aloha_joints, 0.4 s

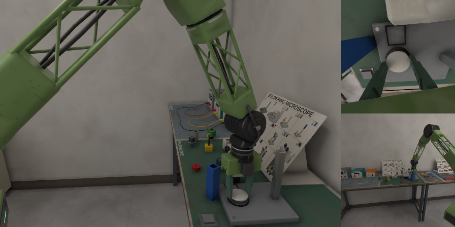R joints 10 43 109 -1 28 -80, 808 -133 41, -1 -1 -100, 95 -33 0, 56. Torso joints 641. Base. Camera 307 -531 498, 51 81 -29, 84 -54 -2
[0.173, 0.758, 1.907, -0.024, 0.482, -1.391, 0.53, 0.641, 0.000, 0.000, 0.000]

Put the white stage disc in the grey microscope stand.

[0.176, 0.772, 1.910, -0.005, 0.464, -1.410, 0.42, 0.641, 0.000, 0.000, 0.000]
